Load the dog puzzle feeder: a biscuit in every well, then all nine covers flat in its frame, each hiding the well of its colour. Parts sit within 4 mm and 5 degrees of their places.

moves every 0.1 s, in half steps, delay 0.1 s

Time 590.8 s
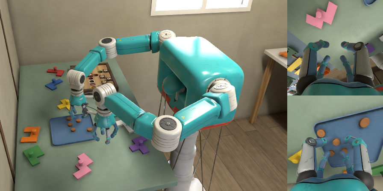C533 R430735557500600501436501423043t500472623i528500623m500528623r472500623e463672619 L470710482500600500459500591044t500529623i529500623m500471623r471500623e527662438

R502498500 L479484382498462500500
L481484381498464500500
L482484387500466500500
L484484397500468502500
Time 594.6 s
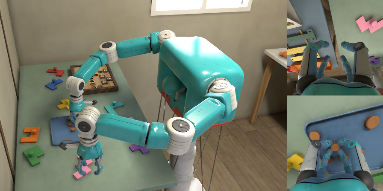C533 R429743556500600500436500423021t500482623i517500623m500517623r483500623e464677617 L463705438500600500423500564044t500529623i529500623m500471623r471500623e534658431

R500494500
R500478500
R503458504i482500490m500482490
R503444516
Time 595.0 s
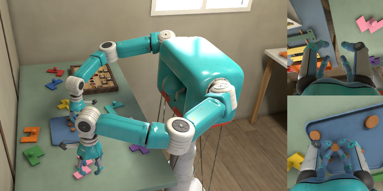C533 R428741556500600500436500423018t500483622i516500623m500515623r484500623e464676617 L463705438500600500423500564044t500529623i529500623m500471623r471500623e534658431

R502442534
R504456568500496500500e499470575
R504474603500494500500e505476601
R505488623500494500500e516486615
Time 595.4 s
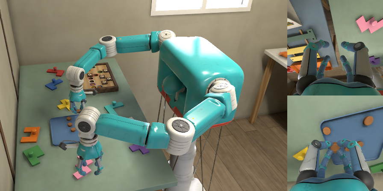C533 R429731563500600500437500422018t500483622i516500623m500515623r484500623e463670626 L463705438500600500423500564044t500529623i529500623m500471623r471500623e534658431

R506494629500494500500e524488612
R506496629500492498500e534484610
R506494629500492498500e540482603
R506496629500492500500e545480594
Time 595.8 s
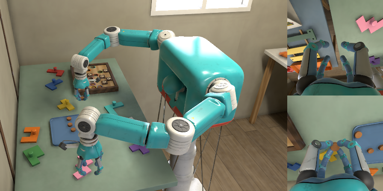C533 R430730591500600500441500419018t500483622i516500623m500515623r484500623e468666651 L463705438500600500423500564044t500529623i529500623m500471623r471500623e534658431

R508496628500492500500e552476590
R508496628500494500500e555474582
R506496629500494500500e555474572
R506496629500492500500e558472563
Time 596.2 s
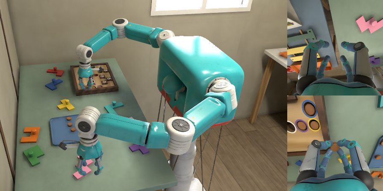C533 R431729618500600500446500416018t500483622i516500623m500515623r484500623e479661671 L463705438500600500423500564044t500529623i529500623m500471623r471500623e534657431

R506496629502492500500e554472553
R507498623502494500500
R507502608500496500500
R505512576500496500500
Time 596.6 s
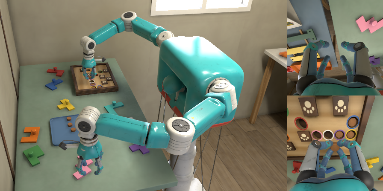C533 R433729646500600500450500413018t500483622i516500623m500515623r484500623e491655683 L463705438500600500423500564044t500529623i529500623m500471623r471500623e534658431

R502520546
R501514520
hold
hold
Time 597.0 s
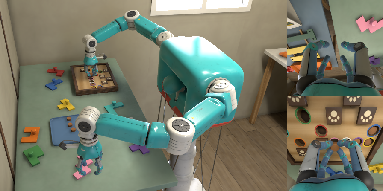C533 R433733657500600500452500412018t500483622i516500623m500515623r484500623e495655686 L463705438500600500423500564044t500529623i529500623m500471623r471500623e534658431

hold
R498506498
R495514497
R498518498
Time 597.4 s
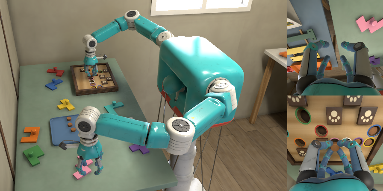C533 R433733657500600500452500412018t500483622i516500623m500515623r484500623e494655685 L463705438500600500423500564044t500529623i529500623m500471623r471500623e534658431

R500520500
R502516502
R502510502
hold
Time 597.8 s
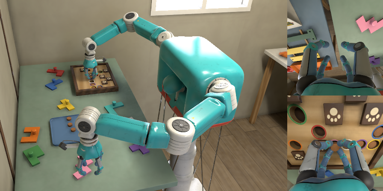C533 R432737657500600500452500412018t500483622i516500623m500515623r484500623e493658685 L463705438500600500423500564044t500529623i529500623m500471623r471500623e534658431

hold
Rt500509496i486500493m500486493r514500493
Rt500503499i495500498m500495498r505500498
Rt500499500i501500500m500501500r499500500
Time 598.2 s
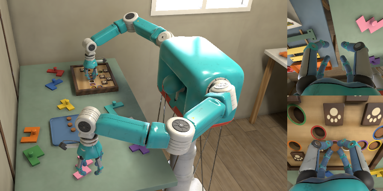C533 R432738657500600500452500412019t500483622i516500623m500515623r484500623e493658685 L463705438500600500423500564044t500529623i529500623m500471623r471500623e534658431

Rt500498500i502500500m500502500r498500500
R500492500t500497500i503500500m500503500r497500500
R500482498t500496500i504500500m500504500r496500500
R500468486t500490500i510500500m500511500r488500500
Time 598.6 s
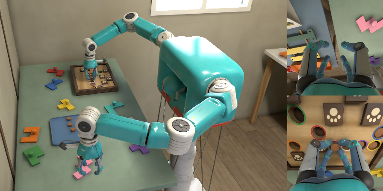C533 R432738657500600500452500412024t500481623i519500623m500518623r482500623e493658685 L463705438500600500423500564044t500529623i529500623m500471623r471500623e534658431

R498460466t500492500r490500500
R494468430
R488478397
R486488376e445518451
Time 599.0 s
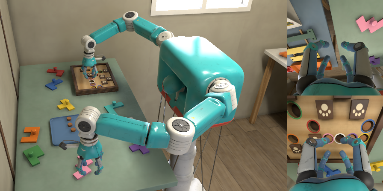C533 R431731649500600500452500412042t500472623i528500623m500527623r472500623e491657683 L463705438500600500423500564044t500529623i529500623m500471623r471500623e534658431

R487494370
R487496370
R487498370
R487498370
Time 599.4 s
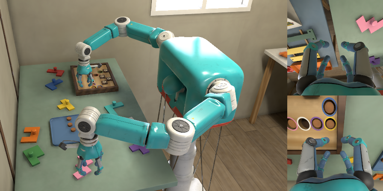C533 R428730622500600500452500412044t500472623i529500623m500529623r471500623e479662670 L463705438500600500423500564044t500529623i529500623m500471623r471500623e534658431

R487498370
R487496370
R489496370e463512393
R490496372e470506387
